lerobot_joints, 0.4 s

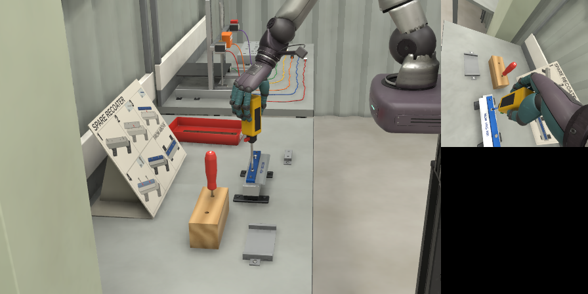R joints 24 25 25 122 60 20 -107, 467 81 246, 1 -2 -100, 66 75 0, 36, tips 10 20 124, 22 69 125, 4 73 126, -13 75 122, -27 68 110. Torso joints 865. Base. Camera 330 1484 752, 15 -91 -39, -99 -15 -3
{"j1.pos": 23.9, "j2.pos": 25.3, "j3.pos": 25.1, "j4.pos": 121.7, "j5.pos": 60.0, "j6.pos": 20.1, "j7.pos": -107.3, "grip.pos": 38, "thumb_x.pos": 9.9, "thumb_y.pos": 19.7, "thumb_z.pos": 123.7, "index_x.pos": 22.0, "index_y.pos": 69.2, "index_z.pos": 125.0, "middle_x.pos": 4.4, "middle_y.pos": 73.0, "middle_z.pos": 125.6, "ring_x.pos": -12.7, "ring_y.pos": 74.8, "ring_z.pos": 122.0, "little_x.pos": -27.4, "little_y.pos": 67.6, "little_z.pos": 109.6, "t1.pos": 864.7, "forward.pos": 0.0, "left.pos": 0.0, "turn_left.pos": 0.0}

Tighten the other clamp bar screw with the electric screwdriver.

{"j1.pos": 24.0, "j2.pos": 25.7, "j3.pos": 23.2, "j4.pos": 118.5, "j5.pos": 51.8, "j6.pos": 29.1, "j7.pos": -108.9, "grip.pos": 22, "thumb_x.pos": 10.4, "thumb_y.pos": 49.7, "thumb_z.pos": 114.7, "index_x.pos": 20.8, "index_y.pos": 53.8, "index_z.pos": 120.6, "middle_x.pos": 4.1, "middle_y.pos": 63.2, "middle_z.pos": 123.1, "ring_x.pos": -12.0, "ring_y.pos": 71.3, "ring_z.pos": 121.2, "little_x.pos": -27.3, "little_y.pos": 67.5, "little_z.pos": 109.5, "t1.pos": 865.1, "forward.pos": -0.2, "left.pos": 0.0, "turn_left.pos": 0.0}
